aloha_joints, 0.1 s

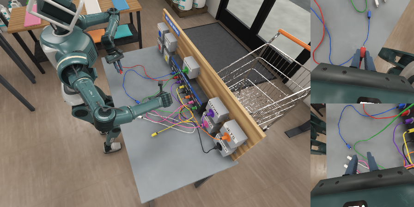R joints 101 79 -115 94 -47 70 -89, 413 -343 994, 0 65 -76, 100 0 0, 29. L joints 82 23 -92 136 -116 74 44, 269 -34 994, 13 -39 -91, -95 -32 0, 14. Torso joints 443. Base. Camera 190 -927 1824, 20 54 -82, 94 -35 1
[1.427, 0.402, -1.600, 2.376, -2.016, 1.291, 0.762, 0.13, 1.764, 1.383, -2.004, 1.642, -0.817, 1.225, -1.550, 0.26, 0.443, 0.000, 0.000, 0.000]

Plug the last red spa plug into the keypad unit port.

[1.503, 0.501, -1.543, 2.296, -1.815, 1.389, 0.744, 0.00, 1.795, 1.249, -2.080, 1.516, -0.764, 1.390, -1.822, 0.26, 0.443, 0.000, 0.000, 0.000]
